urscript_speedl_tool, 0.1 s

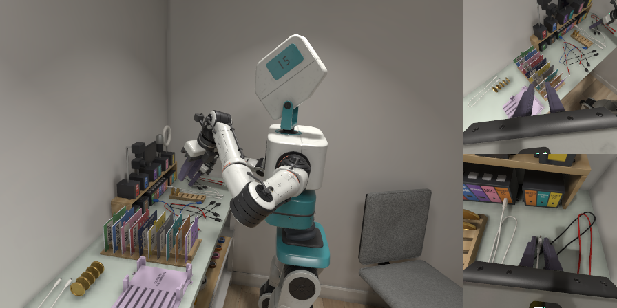R -203 751 1825, -56 82 15, 25 0 97, 20. L -134 398 1035, -42 82 39, 68 0 73, 30. Base. Camera 767, 2 29 96, 100 -5 0

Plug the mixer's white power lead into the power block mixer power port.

speedl(in_tool([-0.015, -0.002, -0.010, 0.00, 0.00, 0.00]), a=5) # right
rq_move(216) # right
speedl(in_tool([0.000, 0.000, 0.000, 0.00, 0.00, 0.00]), a=5) # left
rq_move(195) # left
set_base([0.000, 0.000, 0.00])
